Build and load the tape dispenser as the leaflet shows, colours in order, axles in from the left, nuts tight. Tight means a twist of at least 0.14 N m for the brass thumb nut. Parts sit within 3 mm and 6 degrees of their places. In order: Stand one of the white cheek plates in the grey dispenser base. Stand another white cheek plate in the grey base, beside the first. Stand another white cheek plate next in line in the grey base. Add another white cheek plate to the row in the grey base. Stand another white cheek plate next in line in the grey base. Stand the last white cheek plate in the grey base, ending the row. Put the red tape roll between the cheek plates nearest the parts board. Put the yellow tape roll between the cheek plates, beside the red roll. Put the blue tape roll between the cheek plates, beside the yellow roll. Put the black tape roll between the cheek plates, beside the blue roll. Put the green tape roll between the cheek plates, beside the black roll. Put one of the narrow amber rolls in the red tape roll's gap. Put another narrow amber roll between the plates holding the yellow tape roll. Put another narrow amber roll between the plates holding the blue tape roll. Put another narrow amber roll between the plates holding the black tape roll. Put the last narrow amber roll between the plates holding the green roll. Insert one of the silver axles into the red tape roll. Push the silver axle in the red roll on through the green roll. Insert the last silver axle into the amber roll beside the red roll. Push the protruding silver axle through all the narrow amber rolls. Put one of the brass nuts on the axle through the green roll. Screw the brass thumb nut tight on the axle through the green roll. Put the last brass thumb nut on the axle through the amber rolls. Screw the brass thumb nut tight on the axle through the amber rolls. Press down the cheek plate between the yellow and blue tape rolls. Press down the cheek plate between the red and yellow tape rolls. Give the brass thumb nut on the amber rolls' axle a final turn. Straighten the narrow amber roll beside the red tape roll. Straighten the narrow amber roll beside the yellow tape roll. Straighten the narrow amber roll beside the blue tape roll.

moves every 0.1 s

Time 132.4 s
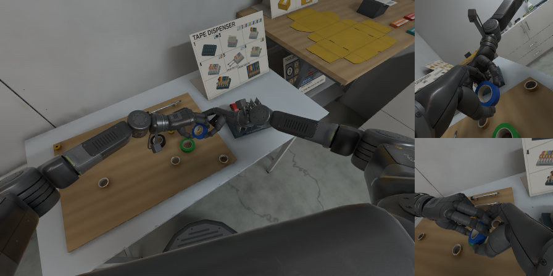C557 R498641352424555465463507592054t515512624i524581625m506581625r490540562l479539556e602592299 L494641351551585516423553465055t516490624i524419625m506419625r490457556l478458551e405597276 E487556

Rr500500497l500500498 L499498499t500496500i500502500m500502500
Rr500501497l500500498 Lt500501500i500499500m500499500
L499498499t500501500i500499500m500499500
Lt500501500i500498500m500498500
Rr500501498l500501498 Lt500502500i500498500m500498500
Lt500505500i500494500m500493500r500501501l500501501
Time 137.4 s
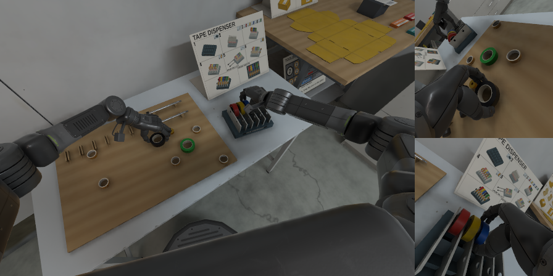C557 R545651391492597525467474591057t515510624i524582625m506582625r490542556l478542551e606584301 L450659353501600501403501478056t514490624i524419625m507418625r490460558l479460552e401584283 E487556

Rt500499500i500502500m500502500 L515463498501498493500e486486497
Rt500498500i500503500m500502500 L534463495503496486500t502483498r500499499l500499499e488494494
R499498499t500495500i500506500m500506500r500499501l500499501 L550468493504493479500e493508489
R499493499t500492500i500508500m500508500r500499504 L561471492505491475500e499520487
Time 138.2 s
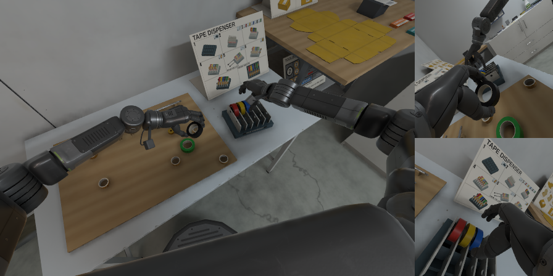C557 R543640389485597520468476592074t515502624i524591625m506591625r490540564l478540557e609579301 L491639350549586515422551465056t515490624i524419625m507418625r490457556l478458551e400593277 E487556

R470481471483496522500l500500503 L517510501501498495500e516516499
R463488465480495527500l500500502 L506507501e509508500
R461493463478495528500e501502498
R460495462477495529500l501499501e498519493
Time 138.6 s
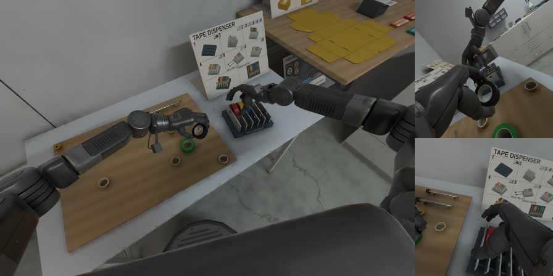C557 R526635374450586491468491594075t515502624i524591625m506591625r490540566l478540559e611575301 L494641351551585516423553464056t515490624i524419625m507419625r490457556l478458551e405597276 E487556

R459496461478494530500e494529490
R459500462480495527500
R461502466482496523500
R464508472488497516500 L500499499
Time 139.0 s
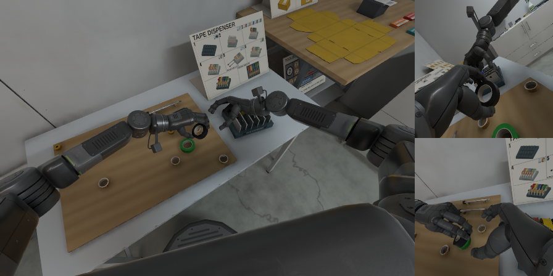C557 R509635358425557466462505592075t515502624i524591625m506591625r490540566l479539559e607587297 L494642351551585516423553464056t515490624i524419625m507419625r490457556l478458551e404597276 E487556

R469512480494499508500
R476512487
R484509491
R492504495
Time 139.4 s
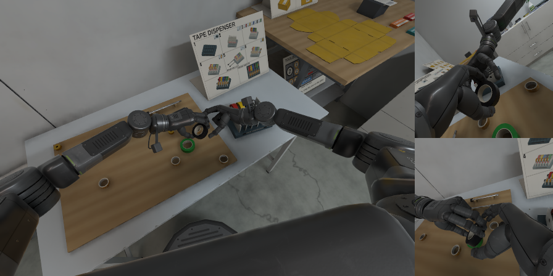C557 R500639354423553464461506592075t515502624i524591625m506591625r490540566l479539559e603593297 L494641351551585516423553464056t515490624i524419625m507419625r490457556l478458551e405597277 E487556

hold
hold
hold
R495501497501499500500t500505500i500495500m500495500
R491503495502498499500
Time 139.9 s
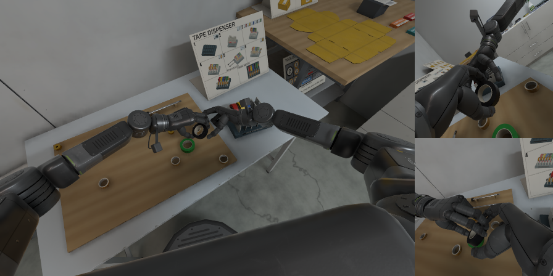C557 R499640353423553464461505592070t515504624i524589625m506589625r490540566l479539559e602594297 L494641351551585516423553464056t515490624i524419625m507419625r490457556l478458551e405597277 E487556

R492502495502499499500i500495500m500495500
Rt500504500i500495500m500495500
Rt500504500i500495500m500495500
Rt500504500i500495500m500495500
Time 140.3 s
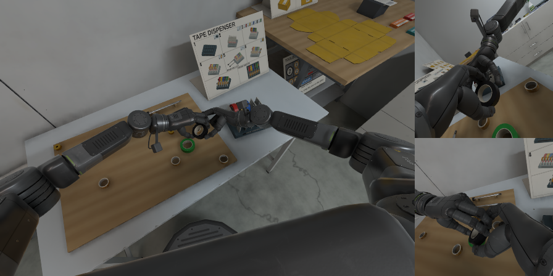C557 R498641352424554465460504592059t515509624i524583625m506583625r490540566l479539559e601594298 L494641351551585516423553464056t515490624i525419625m507419625r490457556l478458551e405597277 E487556

Rt500504500i500495500m500495500
Rt500504500i499500500m500499500
Rt500505500i499498500m500498500
Rt501511500i499495500m500495499r500500497l500500498
Rt501516498i500491499m500492498
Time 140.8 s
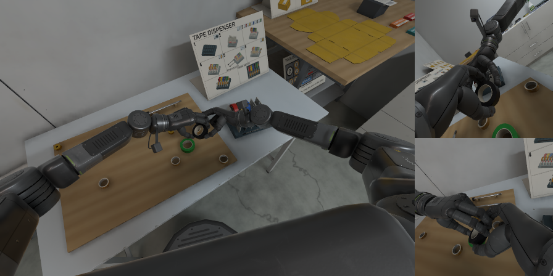C557 R498641352424554465460504592056t515511625i523582626m506582626r490540565l479539559e601594298 L494641351551585516423553464056t515490624i525419625m507419625r490457556l478458551e405597277 E487556

Rm500492498r500500497l501500497
Rt500516498i500490499m500490498r500500497
Rl501501498 Lt502483499i498509499
Rt501516498i499491499r500500497l500500498 Lt502487499i498506499m500506499
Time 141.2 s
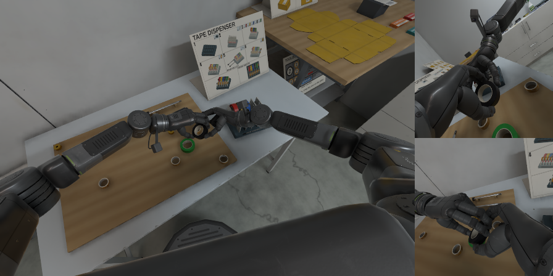C557 R498641352424554465460504592054t515512624i524581625m507581625r491540562l480539556e601594298 L494641351551585516423553464056t515490624i524419625m507419625r490457556l478458551e405597277 E487556

Rr500500497l500500498 L499498499t501496500i500502500m500502500
Lt500501500i501500500m500499500
Rr499501497l500501498 Lt500501500i501499500m500499500
L499498499t500501500i500498500m500498500
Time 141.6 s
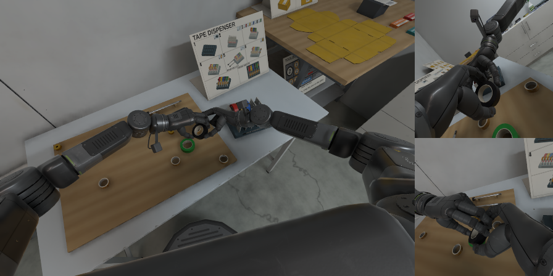C557 R498641352424554464460504592054t515511624i524581625m507581625r491540559l479540553e601594298 L494641351551585516423553464059t515492624i525418625m507417625r490457556l478458551e405597277 E487556

Lt500502500i500497500m500497500
Rm499492498r500501499l500501499 Lt500505500i500494500m500494500r500501501l500501501
Lt500510500i499489500m500489500r500501502l501502503
L499498499t500508500i499490500r500502506l500502505
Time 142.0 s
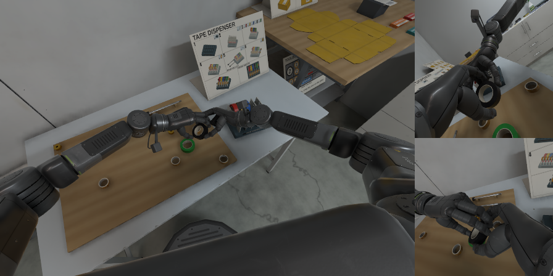C557 R498641352424554465460504592054t515511624i524581625m506580625r490541557l478541552e601594298 L494641351551585516423553464071t515497624i525411625m507411626r490458557l478460552e404597277 E487556

Rr500502499l500501499 L496493498r500501504
R501498500 L492487496501500501500r500503504
R508495505502500498500 L487482495500500503500r500502503l501500502
R518492512505501494500 L483482494498501507500m499499500r500501503
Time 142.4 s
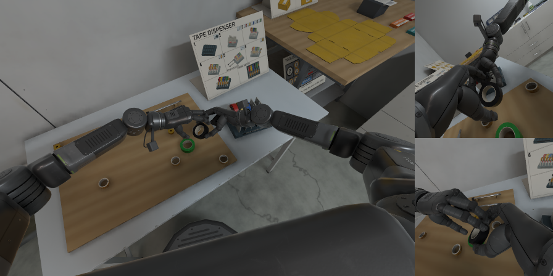C557 R499640353424555465460504592054t515511624i524581625m506580625r490543556l478542551e602594298 L491637350549586516422552464082t515502624i524405625m507405625r490461563l478461556e400593276 E487556

R533488524510503487500e516470508 L484493495495501515500l501500502
R545487532514504481500e519461509 L488509497492501523500l500500502
R551486539518504478500e518462507 L489519499491501528500r500499501
R553488540519504476500e514470503 L489523499491501528500r500499501
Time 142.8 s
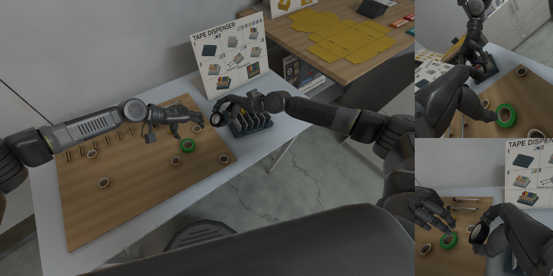C557 R517637366439577481465495593054t515511624i524581625m506580625r490543556l478542551e609580301 L484640348523597507411524462082t515502624i524405625m506404625r490461565l479461559e399576286 E487556

R553488540520505475500 L491528498494501522500r500499501l500500501
R551488540520505474500 L494530499496501514500
R549490539519505474500 L497527498e514507506
R547493537519505476500 L498518499500500502500e508507502
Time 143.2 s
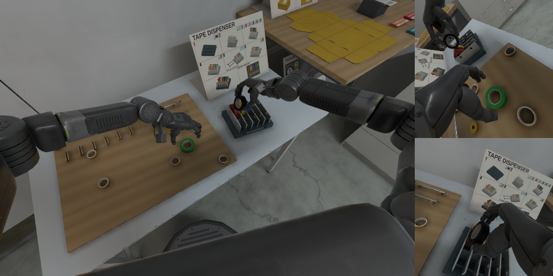C557 R539633384471595508467482593054t515511624i524581625m506580625r490543556l478542551e612573300 L481652348500600500407500462082t515502624i524405625m506404625r490460566l478461560e406573292 E487556

R538501529515504481500 L499509499e504505501
R525511519510502487500
R511515509505501493500 L500499499
R503513502
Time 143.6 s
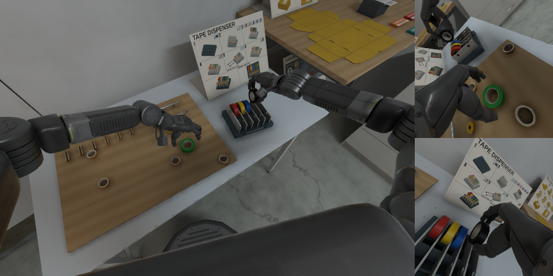C557 R552637394490597524466475591054t515511624i524581625m506580625r490543556l478542551e611575300 L481654348500600500408500462082t515502624i524405625m506404625r490460566l478461560e407574292 E487556

R499507499
hold
R499499498
hold
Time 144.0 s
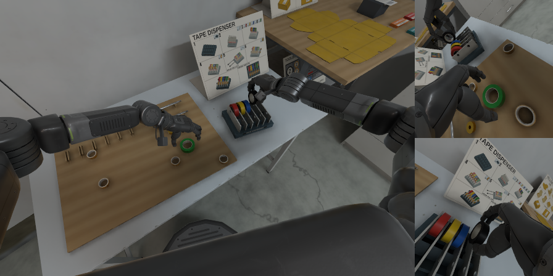C557 R552639394491597524466474591054t515511624i524581625m506580625r490543556l478542551e611576300 L481654348500600500408500462082t515502624i524405625m506404625r490460566l478461560e407574292 E487556

hold
Rt500517498m500492499
R498499499 L500504499t500495500i500505500m500505500
R498500499501498500500 L500513499
R498502499 L500519499t500495500i500505500m500505500
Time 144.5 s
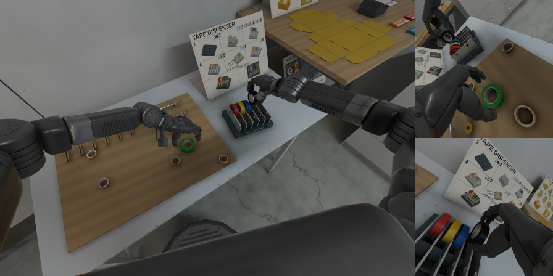C557 R552639394491597524465474590054t514511624i524581625m506581625r490543556l478542551e611576300 L481657348500600500407500462075t515498624i524408625m506408625r490460566l478461560e408576291 E487556

R499503499 L500518499t500495500i500505500m500505500
R498507498500500499500 L500513499t500495500i500505500m500505500
R499513498 L499507499500500500500t500495500i500505500m500505500
R499518499 L499503499t500495500i500505500m500505500
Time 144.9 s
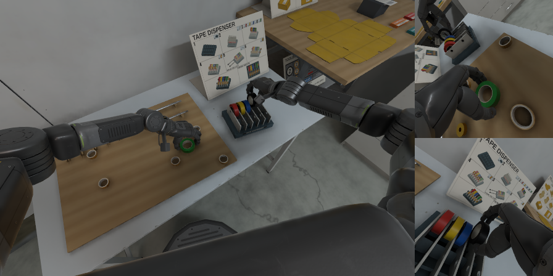C557 R552643394491597524464474590054t514511624i524581625m506581625r490543556l478542551e609578300 L481663348500600500408500462064t515493624i524414625m506414626r490460566l478461560e410580291 E487556

R500520499 Lt500495500i500505500m500505500
R499517499 Lt500496500i500505500m500505500
R499510499 Lt500501500i499500500m500505500
R499504499 Lt500497500i499501500m500501500
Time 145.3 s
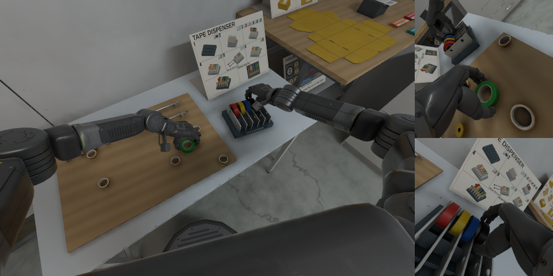C557 R552650394491597524464474590054t514511624i524581625m506580625r490543556l478542551e607582301 L481663348500600500408500462058t515491624i524418625m506418626r490460566l478461560e410580291 E487556

Lt500490500i499504500m500503499r500500499l501500498
Lt500483499i500507500m500505499r500500497
Lt501483498i500508499m500507498l501500497
Lt501483498i499509499m500508498r500500497
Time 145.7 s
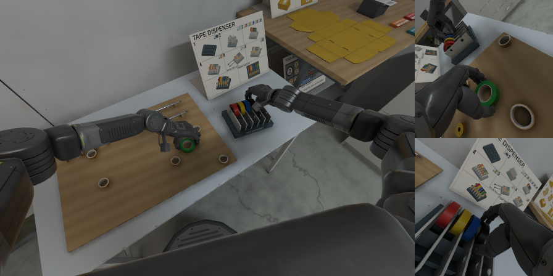C557 R552651394491597524464474590054t514511624i524581625m506580625r490543556l478542551e607582301 L481663348500600500408500462056t515489624i524418625m506418625r490460563l479461557e410580291 E487556

Lr500500497l501500497
hold
Lr500500497l500500498
Ll500500498
R500499499t501508500i500496500m500496500 L499495499r499500497l500500498
R500500499t500501500i500499500m500499500 L499489499
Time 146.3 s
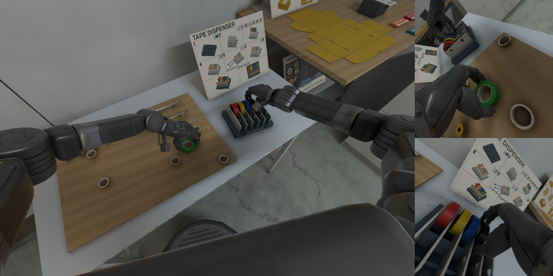C557 R552651394491597524464474590055t514511624i524581625m506581625r490543556l478542551e607582301 L481663348500600500408500462055t515489624i524418625m506419625r491460559l479461553e410580291 E487556

Rt500499500i500501500m500501500 L500479499500500499500r500499498l500499498
Rt500499500i500502500m500502500 L501469499501500497500e490483502
Rt500499500i500503500m500503500 L504463500503500491500e484486496
Rt500498500i500503500m500503500 L507464500505499483500r499498499l500499499
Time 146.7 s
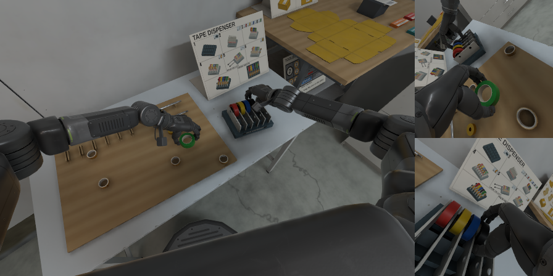C557 R552651394491597524464474590059t515509624i524583625m506583626r490543556l478542551e607582301 L482652348505600502408506462055t515489624i523418625m506419625r491459557l479460551e405574290 E487556

R499496499t500492500i500508500m500508500r500500503l500498503 L511467499507499476500
R499489499t500493500m500508500r500499504l500499503 L512468500508499472500
R497478497499499501500t500496500r500498507l501498506 L513475501508499473500
R494467494497499504500l500500503 L514488503507499479500
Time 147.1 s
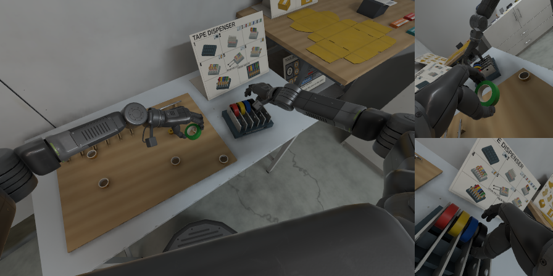C557 R552647394491597524464474590074t514502624i524591625m506591626r490541560l478540554e609580301 L489639349540591512417541463055t515489624i523418625m506419625r490458556l478459551e399587280 E487556

R484466485493499510500r499501503l500500503 L514501503505499486500
R470474474486498518500r500500502l500500502 L512509502
R459485464480496524500r500500502 L507509501
R453491459478495528500 L503505500
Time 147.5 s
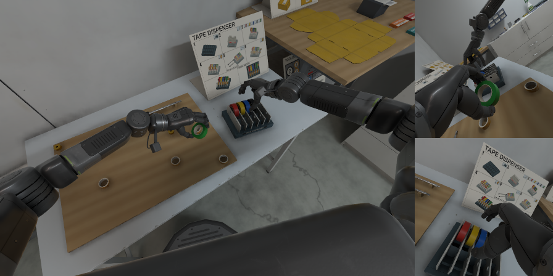C557 R540637384468595506466483593074t514502624i524591625m506592626r490541564l478540558e612574301 L494641351550585516423553465055t515489624i523418625m506419625r490458556l478459551e404597276 E487556

R450495457477495530500r500499501l501500501
R448496456476495530500r500499501 L499499499
R451497458477496528500l500499501
R453500461480496525500l500499501e488530495
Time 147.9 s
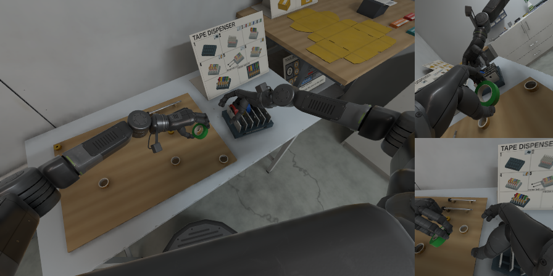C557 R518634365434571475464499593074t514502624i524591625m506592626r490540566l479540559e610580299 L494642351551585516423553464055t515489624i523418625m506419625r490458556l478459551e405597276 E487556

R457506467485497519500e486529496
R464511477492499511500e485522499
R472513484
R481510490
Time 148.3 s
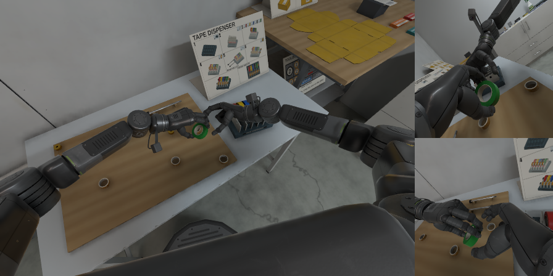C557 R503638355423553465461505592074t514502624i524591625m506592626r490540566l479539560e604589299 L494642351551585516423553464055t515489624i523418625m506419625r490458556l478459551e405597276 E487556

R489506494500500500500
R495502496
hold
R500499499
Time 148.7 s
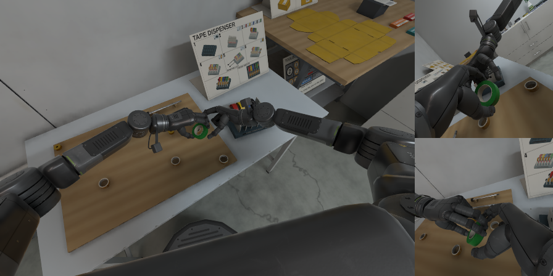C557 R500640353423553464461505592074t514502624i524591625m506592626r490540566l479539560e603591299 L494642351551585516423553464055t515489624i523418625m506419625r490458556l478459551e405597276 E487556

hold
R497500498t501505500i500494500m500495500
R492501496501499499500
R491501495502499499500i500495500m500495500
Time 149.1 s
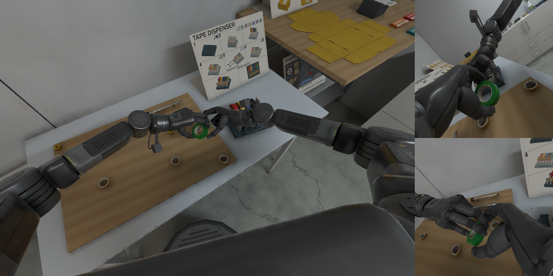C557 R499640353423553464461505592066t515506624i524586625m506588626r490540566l479539560e602591300 L494642351550585516423553464055t515489624i523418625m506419625r490458556l478459551e405597276 E487556

Rt500504500i500495500m500495500
R498500498t500504500i500495500m500495500
Rt500504500i500495500m500495500
Rt500504500i500499500m500495500
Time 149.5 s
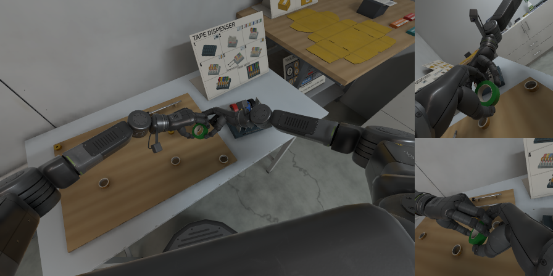C557 R498641352424554465461504592057t515510624i524582625m506583626r490540566l479539560e602591300 L494642351551585516423553464055t516489624i523418625m506419625r490458556l478459551e405597276 E487556

Rt500499500m500495500
Rt500505500i499497500m500498499
Rt500512499i499494499m500496498r500500497l501500498
Rt501517498i499492499m500493498
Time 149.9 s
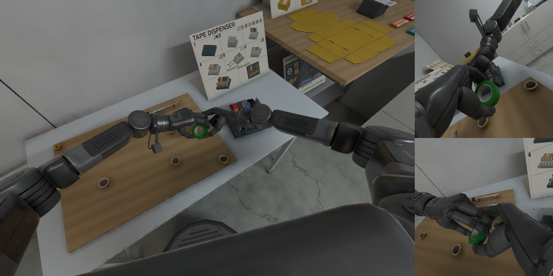C557 R498641352424554465461504592055t515511624i523581625m506581625r490540564l479539559e602591300 L494642351551585516423553464055t516489624i524418625m506419625r490458556l478459551e405597276 E487556

Rr500500497l501500497
Rt501516498i500490499m500491498r500500497l501500497
Rr500500497
Rt500516498r500500497l500500498
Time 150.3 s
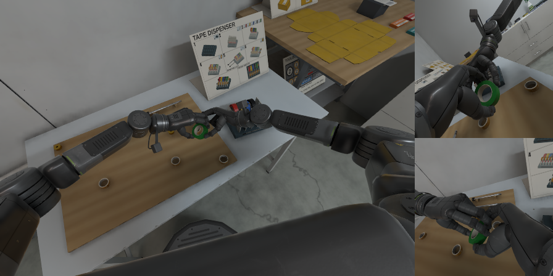C557 R498641352424554465461504592054t515512624i524581625m506581625r490540561l480539555e602591300 L494642351551585516423553464055t516489624i524418625m506419625r490458556l478459551e405597276 E487556

Rm500491499r500500497l500500498 Lt500492500i500505500m500504500
L499498499t501500500i500500501m500500501
Rt501516498r500501498l500501498 Lt500501500i500499500m500499500
L499498499t500501500i500498500m500498500
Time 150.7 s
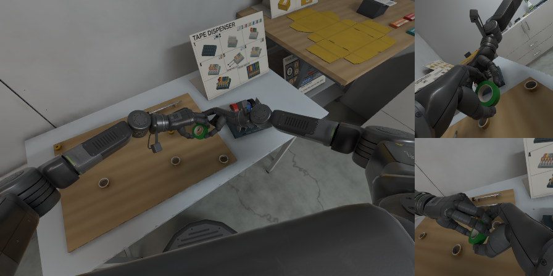C557 R498641352424554465461504592054t515512624i524580625m507581625r491540558l479540553e602591300 L494641351551585516423553464059t516491625i524416626m506417625r490458556l478459551e405597276 E487556

Lt500501500i500498499m500498499
Rr499501499l500501499 Lt500502500i500497500m500497500
Lt499507500i500493500m500492500r500500503l500500502
Lr500501504l500501503
Rr500501499l500501499 L498495498t499504500r500503504l501502506
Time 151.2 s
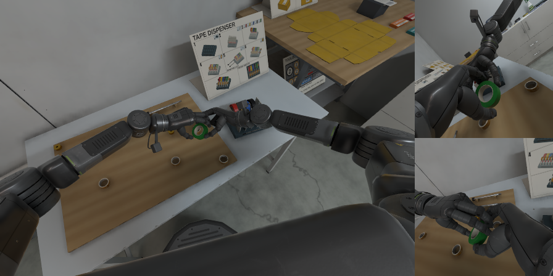C557 R498641352424554465461504592054t515512624i524580625m506580625r490541557l478541552e602591300 L494641351551585516423553464072t515497625i524410626m506410625r490458558l478459553e405597276 E487556

L494489497r500501505l500501504
R505497502501500498500 L493484494500501502500l500500503e486485503
R514493508503500496500t502517498r500502499 L496481489499503505500r500500504l500500503e485476508
R529489518507501492500 L512488483498508512500m501500500r500500502l501500502e495467520
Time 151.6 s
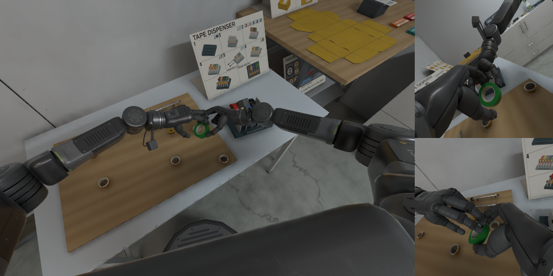C557 R500640354425557466461504592054t515512624i524580625m506580625r490542556l478542551e603589300 L492636348548586515420550466074t515498625i524409625m506409625r490460564l478460557e400591278 E487556

R545486529511502486500 L534502476497514520500r500500502e516459537
R556487537515503480500 L551516471497518526500l501500501e539457548
R560488541518503478500 L556521471497518529500r500500501e558460548
R558489541519504476500 L547525475497515525500e562475536
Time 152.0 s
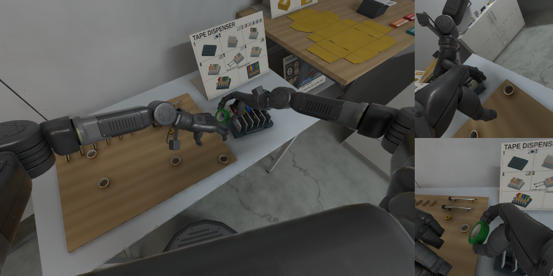C557 R522636369441579482464495593054t516512624i524580625m506580625r490543556l478542551e610576301 L508641337518598503403519484074t515498625i524409625m507409625r490460566l479461559e413575295 E487556

R558488542520505475500 L534530480498512519500e555493521
R556488542520506474500 L518530487499507511500e537507508
R554490541520506475500 L506523494e519512501
R546496536518505478500 L500514498
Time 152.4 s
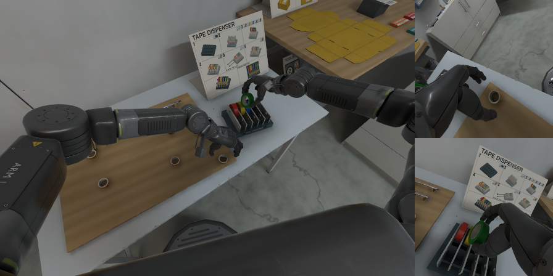C557 R547633388473596510467481592054t516512624i524580625m507580625r490543556l478542551e613568301 L517653332500600500400500496074t515498625i524409625m507409625r490460566l479461559e429575300 E487556

R536505528514504483500 L499506499
R521513517508502489500
R509515507504501495500
R501511500
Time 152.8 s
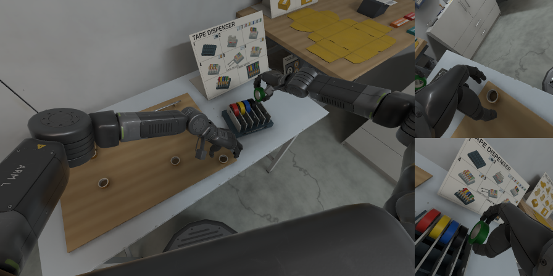C557 R559637397490597524466474590054t516512624i524580625m507580625r490543556l478542551e612571301 L517655332500600500400500496074t515498625i524409625m507409625r490460566l479461559e430576299 E487556

R499506498
hold
hold
hold
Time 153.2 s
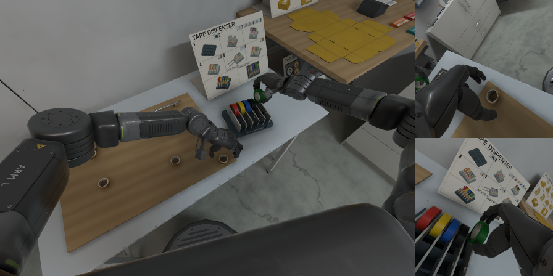C557 R559639397491597524466474591054t516512624i524580625m507580625r490543556l478542551e612572301 L517655332500600500400500496074t515498625i524409625m507409625r490460566l479461559e430576299 E487556

R499500499500500499500 L500509500t500496500i500505500m500505500
R499501499500501498500 L501518500
R498502499 L501520499t500496500m500505500
R498504498 L500515499500500500500t500496500i500505500m500505500
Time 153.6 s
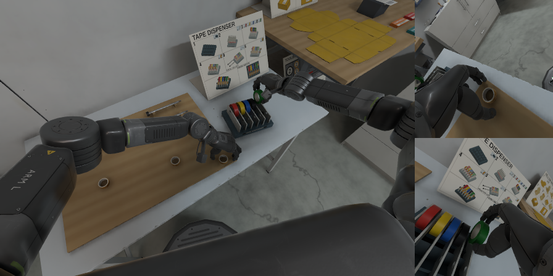C557 R559640397492597524467475591054t516512624i524580625m507580625r490543556l478542551e611573301 L518662332500600500400500496065t515494625i524414625m507414625r490460566l479461559e432581298 E487556

R499510498 L499510499t500496500i500505500m500505500
R499516499 L499505499i500505500m500505500
R500520499 Lt500496500i500505500m500505500
R499519499 Lt500496500i500505500
